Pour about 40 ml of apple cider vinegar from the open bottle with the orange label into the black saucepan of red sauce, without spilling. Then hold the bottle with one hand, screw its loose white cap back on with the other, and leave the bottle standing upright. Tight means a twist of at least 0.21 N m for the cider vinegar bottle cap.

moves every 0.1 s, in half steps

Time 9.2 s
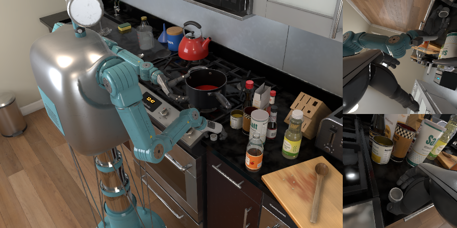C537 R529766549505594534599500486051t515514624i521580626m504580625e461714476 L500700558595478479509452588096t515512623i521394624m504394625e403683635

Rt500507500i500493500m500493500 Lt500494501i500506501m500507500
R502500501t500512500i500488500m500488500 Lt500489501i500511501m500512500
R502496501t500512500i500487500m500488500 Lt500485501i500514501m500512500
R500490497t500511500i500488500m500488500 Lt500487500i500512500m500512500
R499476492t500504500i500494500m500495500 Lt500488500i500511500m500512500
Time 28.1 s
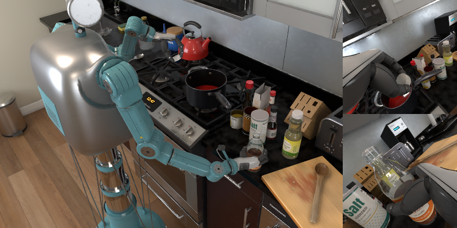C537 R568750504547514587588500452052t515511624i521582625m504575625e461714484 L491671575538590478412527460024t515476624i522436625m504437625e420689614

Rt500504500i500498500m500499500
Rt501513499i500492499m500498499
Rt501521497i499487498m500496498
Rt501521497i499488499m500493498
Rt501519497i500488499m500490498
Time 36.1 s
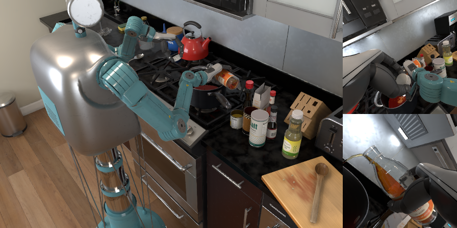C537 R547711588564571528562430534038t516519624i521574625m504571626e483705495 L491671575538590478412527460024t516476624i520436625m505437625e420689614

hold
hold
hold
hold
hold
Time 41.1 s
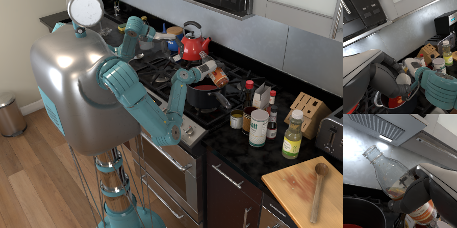C537 R534701589545565561579439507038t516519624i521574625m504571626e476709490 L491671575538590478412527460024t516476624i521436625m505437625e420689614

R433502463519496508500e453520450
R434516454519494508500e446520435
R441528449521494509500e441516426
R446536445525494510500e436510422 L496504492e499498504
R449538445527492511500 L492508484e499496507
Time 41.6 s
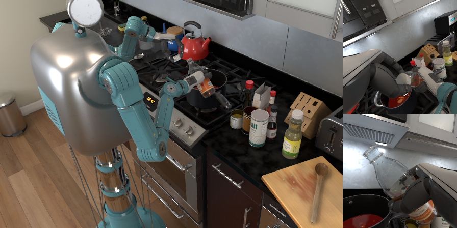C537 R517706577537555575583444499038t516519624i521574625m504571626e461714474 L491671574538590478412527460024t516476624i521436625m505437625e420689614

R455538444530492511500 L487514472e500494510
R459540445531492512500 L483520464e500492510
R463538450530492511500 L482528458e499488514
R466536456525492510500 L485536458497500500500e500488516
R471530462521494509500e427490483 L494540465e499498507
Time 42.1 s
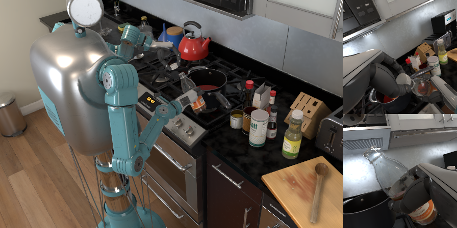C537 R506715565527536589588454492038t515519624i521574625m504571626e440712459 L487677565538590478413527460024t516476624i521436625m505437625e420686617

R477526472517496508500e458490482 L503540474
R485516481511498506500e492490478 L508534483500500500500
R490510487508498503500e512492479 L510528490
Re510496487 L509520495
L506512499
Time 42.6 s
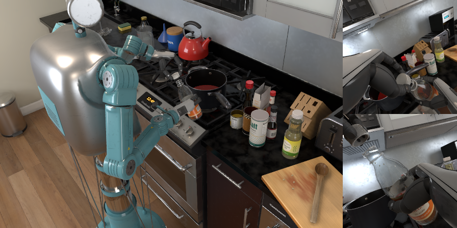C537 R502718560523528593591459490038t515519624i521574625m504571626e436710454 L489686561538590478413527459024t516476624i521436625m505437625e419689616

hold
hold
hold
L507502501496504512500
L512504501494508523500
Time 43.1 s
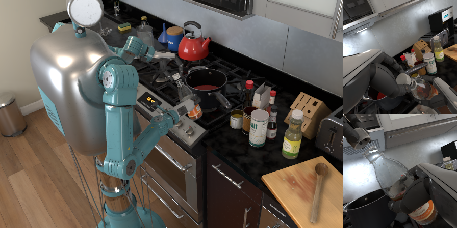C537 R502718560523528593591459490038t515519624i521574625m504571626e436710454 L489687561535591476411524460024t516476624i521436625m505437625e419689616

L516506502492512529500e525470507
L516506502492510527500e524460518
L510506503494506518500e514468518
L506508499e506482512
L498510496e500490510
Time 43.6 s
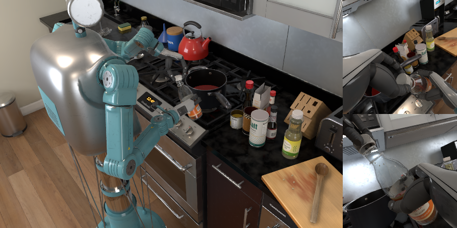C537 R503718560523528593591459490038t515519624i521574625m504571626e436710454 L492688561516594470406505465024t516476624i521436625m505437625e423682618

Rt502520496i499488498m500491497 L495506496e500490510
L492504497e498494506
L492504497501500498500
L492504497503496490500
L494504495506492482500
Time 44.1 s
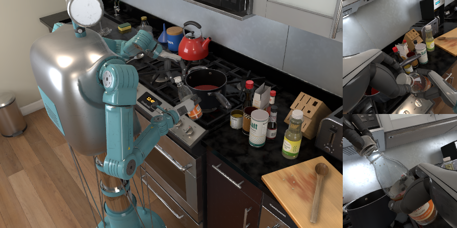C537 R503718560523528593591459490038t515519623i521573624m504571625e437710454 L491690560519594471407508465024t516476624i521436625m505437625e422681620

L494504495507492478500t501476493i499514496
L495506496508492476500t502473491i499515495m500512495
L497508498508492481500t502470490i499517494m500513495
L500508497505494487500t502469489i499518493m500513494
L504506498t501475492i499514495m501511495
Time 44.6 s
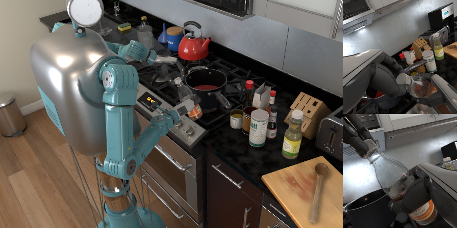C537 R503718560523528593590459490038t515519623i521573624m504571625e437710454 L490691560537590479413526459024t516475624i522436625m504437625e420685619

L506504499500500497500t501478494i498513496m501510496
L504504501i498512496
L503504500
hold
Rt504520496
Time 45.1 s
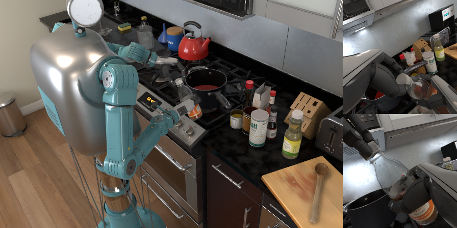C537 R503718560523528593591459490037t515520623i521573624m504571625e437710454 L491692559538590479413527459025t516476624i520436625m505437625e419685619

hold
hold
R498500499495490503500 L498502499515532491500
R498500499491478505500 L498502499528566484500e467462571
R497498500488472506500 L497502500535582481500t501475493i500513496
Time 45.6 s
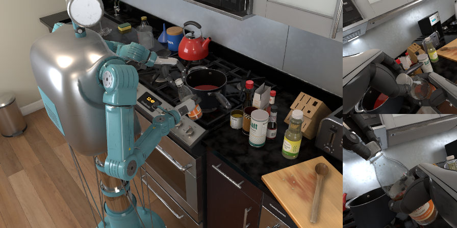C537 R502719560519531593591460495037t515520623i521573624m504571625e439710452 L492692559539590479409533474025t516476624i520436625m505437625e416682626

R499498502488472506500 L497502500535584481500t501473491i500515495m500512495
R497500500488472509500 L500502497535584481500t501470490i500517494m500513495
R497500498488474509500 L497502498535584481500t501469488i499518493m500513494e491400557
R495500496487474507500 L496502499532582482500m501513494
R498498499488474506500 L496502499529578482500t502469489
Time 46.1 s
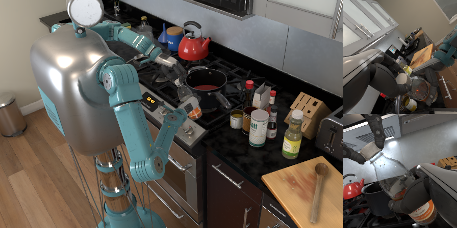C537 R500719560491541591591466524037t515520623i521573624m504571625e464701441 L491692559538590479431543558024t516475624i521436625m503437625e412660641

R500498497491480505500 L500500500524558486500e530358503
R500498497494488505500 L501498498515538491500t501472491i500516495m501512495
R500498497495492503500e526482495 L498500499512526494500t500477493i500512496m501510496e527398478
R501498498494492501500e528482497 L500500503512520494500t500478494e511468489
R500500500494492501500e531480496 L500502503509522495500e498534503
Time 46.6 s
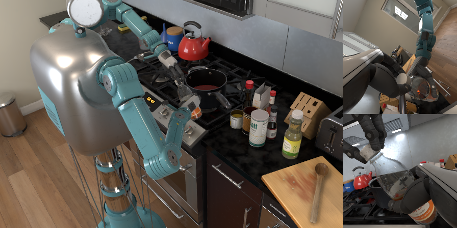C537 R500719559479545587588471537037t516520623i521573624m504571625e475695439 L491692559539590480460537584024t516476624i521436625m504437625e418634640

R500500500496492502500 L497502500508524496500t500476493i499513496
R498498499496492502500 L496500499509526495500t500477493i499512496
R498498499495486503500 L497502498517542491500e507570491
R497500498491480505500 L498502499527564485500
R498500499488474506500 L499502502532578482500t501476493
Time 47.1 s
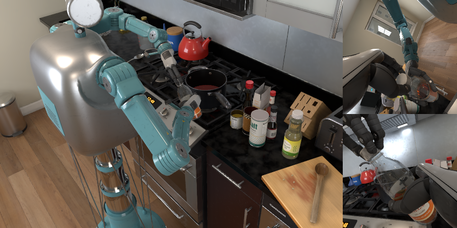C537 R499719559471548583585474545037t516520623i521573624m504571625e484688439 L490692559538590479486528595024t515476624i521436625m504437625e419649639

R500498497487472507500 L499502502536584480500t501473491i499514495m500512495
R500498497487472507500 L497502500536584480500t502470490i499516495e554486451
R498498496488474506500 L497500500536584480500t502468489i499518494m501513494
R500498497488474506500 L499502502536582480500m501513494
R500500497487472507500 L502502501536582480500e547464443
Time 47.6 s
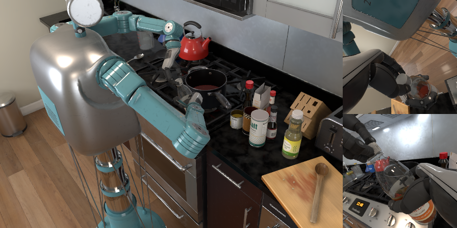C537 R497720558448554566571485568037t516520623i521573624m504571625e500673443 L490693559538590478562493578024t515476624i521437625m504437625e432648627

R501500498491480505500 L502500501527560485500i499517494
L500500500515528494500
R498500499497498500500
hold
L500500500501500498500t502469489
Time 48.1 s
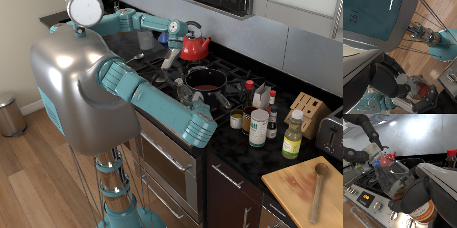C537 R497720558441555559565489575037t516520623i521573624m504571625e505667446 L490693560538590478580481557024t515476624i521437625m504437625e436644621

Lt501476493i499512496m501510496
L500500500
Rt502520496 L499500502501506498500t501477493i499511496
L499500502509522495500
L500500500515536491500
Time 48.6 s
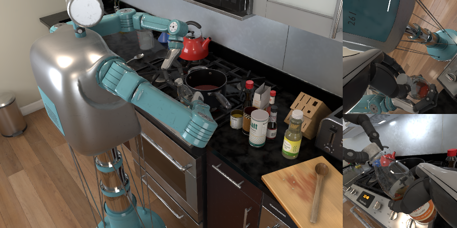C537 R497720558441555559565489575037t515520623i521573624m504571625e505667446 L490693560538590478583477551024t516476624i521436625m505437625e437643620

L500500500519542489500t501474492i499513496
L500500500519544489500t501471491i499515495m500512495
L500500503520544490500t501470490i499516495e515476471
L502500501519544489500t501473491i499514495m500511495
L500498500519544489500t500475492
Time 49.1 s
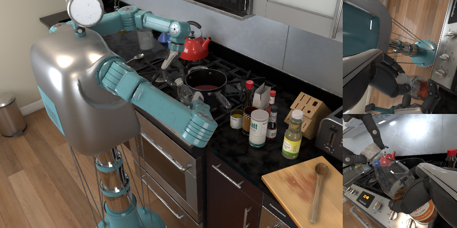C537 R497720558441555559565489575037t515520623i521573624m504571625e505667446 L490693560538590478592465516024t517475624i520436625m504437625e441638613

L500500500519544489500t499472491i500516495m501512495
L500498500519544489500t498469489i500519494m501512495
L500498500519544489500t496469489i500519493
L500500500519544489500e506478482
L502500501517538491500t493470489i500520493
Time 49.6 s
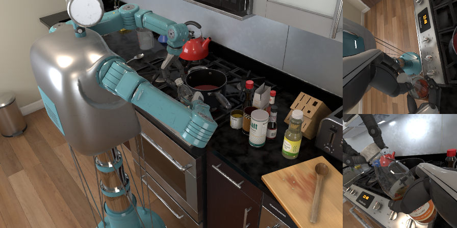C537 R497720558441555559566489575037t516520623i521573624m504571625e505668446 L490693560538590478587457474023t522475624i520435626m503438625e443634608

L500500500511524493500
Lt491470489m502511495
hold
L500498500501502498500t489470489
Lt495473491i499517494m501510496
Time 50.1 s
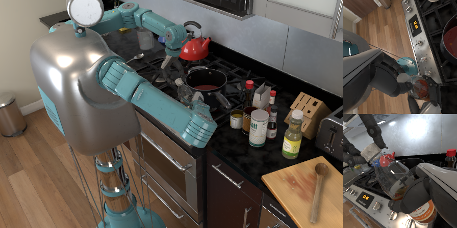C537 R497720558442555560566489574037t516520623i521573624m504571625e505668446 L491693560538590478580456460023t522475624i521436625m504438625e443633607

Lt495487497i499508498m500505498
Lt500501500i500499500m499500500
L500500500m500499500
L500500500500500500500t499501500i500498500m500498500
Lt499502500i500498500m501497500
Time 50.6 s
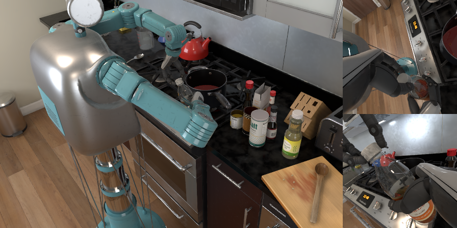C537 R497720558441555559566490575037t516520623i521573624m504571625e505667446 L491693560538590478580456459026t524477624i521434626m503437625e443633607

Lt499503500i500496500m500496500
Lt495509500i500491500m501488500
Lt494512500i500487500m500484500
Lt494513500i500485500m500483500
Lt496508500
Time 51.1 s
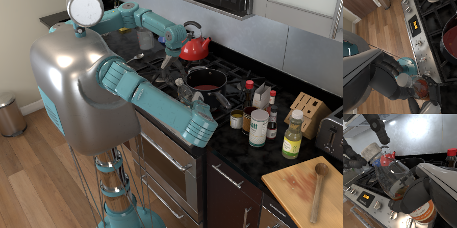C537 R497720558441555559565490575037t516520623i521573624m504571625e505667446 L491693560538590478580456460049t519487625i521422626m504423625e443633607

hold
Lt498501500
hold
hold
Rt501519496i501489498
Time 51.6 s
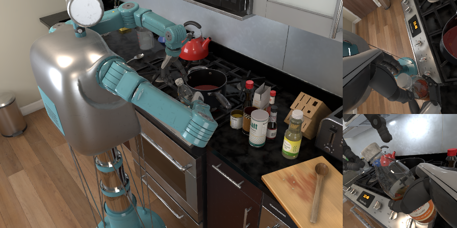C537 R497720558441555559565490575037t516520623i521573624m504571625e505667446 L491693560538590478580456460062t515492625i521415626m504415625e443633607

L499498502
L496492502
R498500499 L492484504
L485476509
R501498498 L479470517
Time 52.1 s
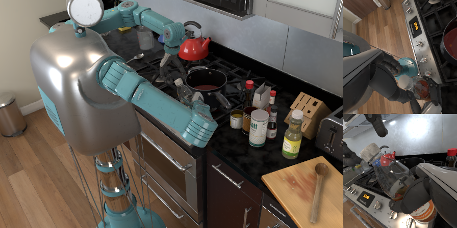C537 R497720558441555559565490575036t515520623i522572624m504571625e505667446 L489690561538590478580456460062t515492625i521415626m504415625e442631609

R511500493501504498500 L468466528
R518504486503508500500 L459466539
R527508475506516502500 L449472549e463476557
R541510464508524503500 L444476555
R554516451509530505500 L447480555
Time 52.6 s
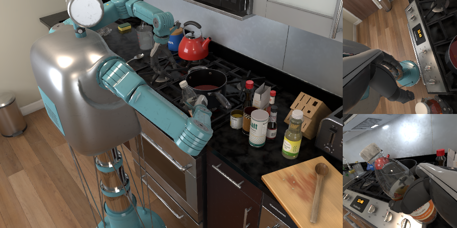C537 R503721553447552567573488567036t515520623i522572624m504571625e499672440 L478682572539590478580456460062t515492625i521415626m504415625e434626622

R563518445512536504500t503519497i499490499 L456484547
R570520440513540505500 L467490535
R575520437513542505500 L476494524
R578520436515542504500 L487496513
R578520436515542504500
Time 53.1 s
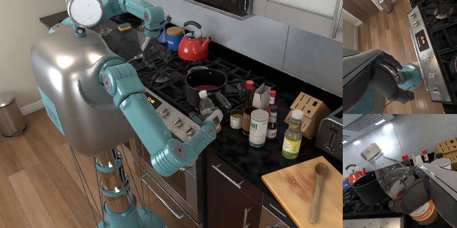C537 R522726539471541586592486538037t515520623i521573625m504571625e480684432 L470679580538590478580456460062t515492625i521415626m504415625e426625631

R574520438515542507500
R574520438515542507500
R575520439515542504500
R576520442515544504500
R573520443515544507500
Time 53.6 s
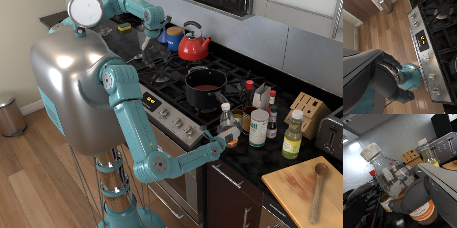C537 R541730524500529596599488504037t515520623i521573625m504571625e465696435 L470679580538590478580456460062t515492625i521415626m504415625e426625631

R574520444515542507500
R573518445513540505500
R571520449513540505500
R563522452512536504500
R552526462510530503500
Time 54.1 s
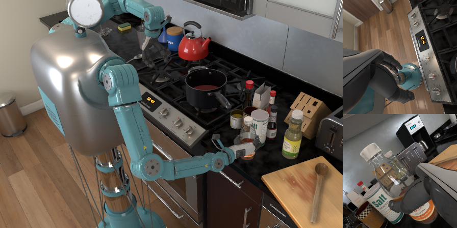C537 R560736509533518593594496467037t515520623i521573625m504571625e460706447 L470679580538590478580456460062t515492625i521415626m504415625e426625631

R537530476508522503500
R525536484503514502500
R513536493502508501500e507512536
R505530497
R499522502
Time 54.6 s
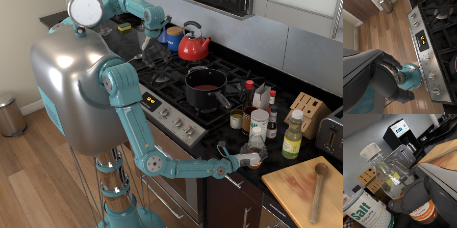C537 R568745504546514588589499454037t515520623i521573625m504571625e463710457 L470679580538590478580456460062t515492625i521415626m504415625e426625631

R499514502
R500508500
R500504500
hold
hold
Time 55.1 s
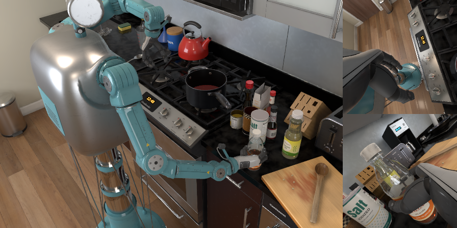C537 R568748504546514588589499454037t515520623i521573625m504571625e463710458 L470679580538590478580456460062t515492625i521415626m504415625e426625631

hold
hold
R502502501499502502500
R502504501
R502506504500502500500
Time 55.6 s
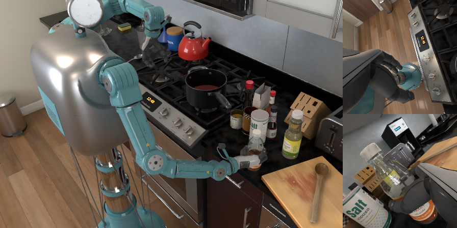C537 R568748504547515587588500453037t515520623i521573625m504571625e463710459 L470679580538590478580456460062t515492625i521415626m504415625e426625631

R502508501
R500508500
R500508500
R500508500t504519496
R500510500
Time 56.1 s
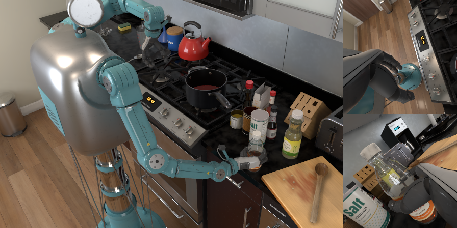C537 R569750504547514587588499453037t516520623i521573625m504571625e464710461 L470679580538590478580456460062t515492625i521415626m504415625e426625631

R500498500
hold
hold
R500498500
Rt501519497
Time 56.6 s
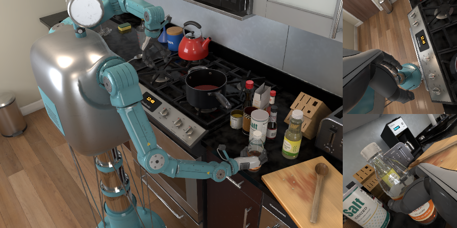C537 R569750504547515587588500452037t517520623i521573625m504571625e464710461 L470679580538590478580456460062t515492625i521415626m504415625e426625631

hold
R500500500t501517497i500490498
Rt501508499i500495500m500496499
Rt501500500i500501500m500501500
Rt501499500
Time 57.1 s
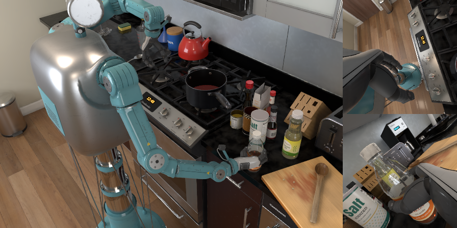C537 R569750504547514587588500453039t516518623i521574625m504571626e464710461 L470679580538590478580456460062t515492625i521415626m504415625e426625631

Rt501499500i500501500m500502500
Rt501500500i500501500m500502500
Rt501498500i500503500m500504500
Rt500491500i500510500m500513499
Rt500483500i500517500m500517499
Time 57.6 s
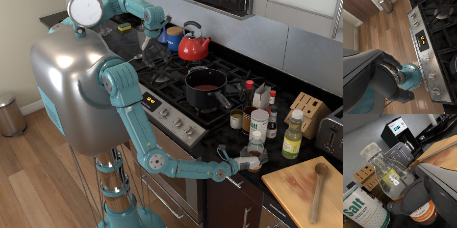C537 R569750504547514587588499453051t516514624i521580625m504578626e464710461 L470679580538590478580456460062t515492625i521415626m504415625e426625631

Rt499478500i500522500m500519500
Rt500486501i500515501m500518500
R498500499t500488499i500512499m500516500
Rt500493499
hold
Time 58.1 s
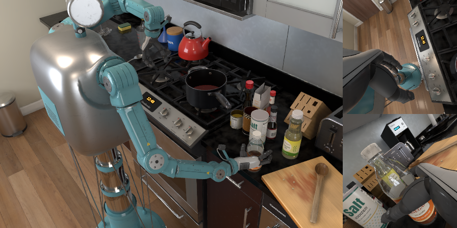C537 R569750504547515587588499453096t516490624i521605624m504605625e464710461 L470679580538590478580456460062t515492625i521415626m504415625e426625631

hold
hold
hold
R497500498
R495500494
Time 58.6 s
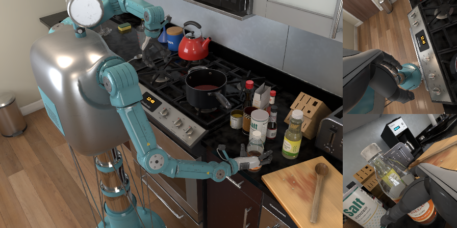C537 R568750504547515587588499453096t515488623i521606624m504606625e464710460 L470679580538590478580456460062t515492625i521415626m504415625e426625631

R492500484
R487498475
R481494465
R476492456
R473488451
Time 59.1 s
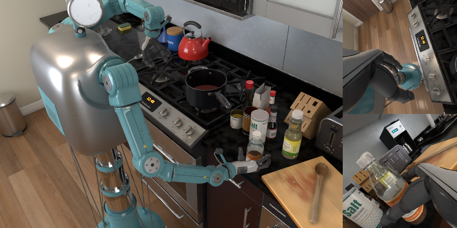C537 R565749497547515587588500453096t515488623i521606624m504606625e460709454 L470679580538590478580456460062t515492625i521415626m504415625e426625631

R471482447
R470474444
R469468443
R471468449
R476470459
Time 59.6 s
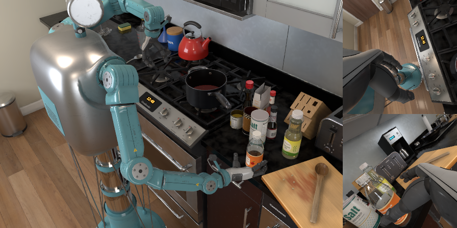C537 R557742483547515587588500452096t515488623i521606624m504606625e451704442 L470679580538590478580456460062t515492625i521415626m504415625e426625631

R485476471
R490484480
R494494488
R498498496
hold
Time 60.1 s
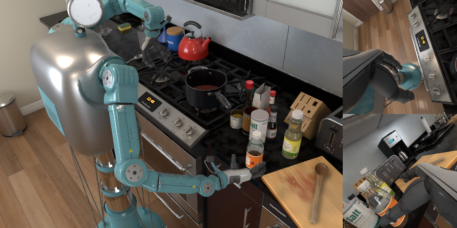C537 R554739478547515587588500452096t515488623i521606624m504606625e448701437 L470679580538590478580456460062t515492625i521415626m504415625e426625631

hold
hold
hold
hold
hold
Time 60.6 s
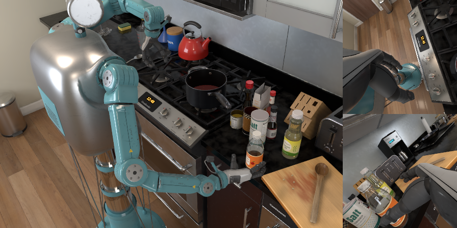C537 R554739478547515587588499452096t515488623i521606624m504606625e448701437 L470679580538590478580456460062t515492625i521415626m504415625e426625631

hold
hold
hold
hold
hold
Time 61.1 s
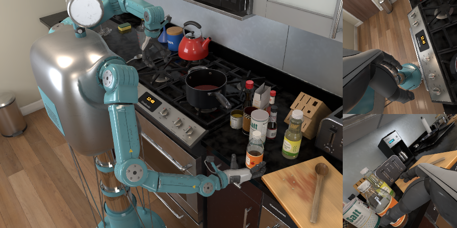C537 R554739478547515587588500452096t515488623i521606624m504606625e448701437 L470679580538590478580456460062t515492625i521415626m504415625e426625631

hold
hold
hold
hold
hold
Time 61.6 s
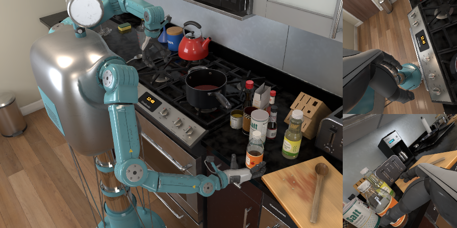C537 R554739478547515587588500452096t515488623i521606624m504606625e448701437 L470679580538590478580456460062t515492625i521415626m504415625e426625631

done
